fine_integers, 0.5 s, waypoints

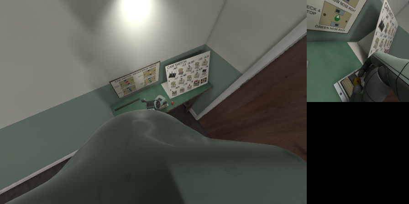R 499 -157 72, 2 -2 -100, 68 -74 3, 13, tips 22 34 128, 23 80 131, 8 53 90, -13 49 79. Camera 92 -14 965, 44 -10 -89, -22 -98 0
49940,-15674,7183,28987,11316,150,1330,2218,3375,12828,2312,7964,13087,808,5266,8950,-1330,4854,7940

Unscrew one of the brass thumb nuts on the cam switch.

49964,-15558,7157,28902,11713,189,785,2208,3369,12910,2440,7057,13096,808,5272,8967,-1332,4807,7934
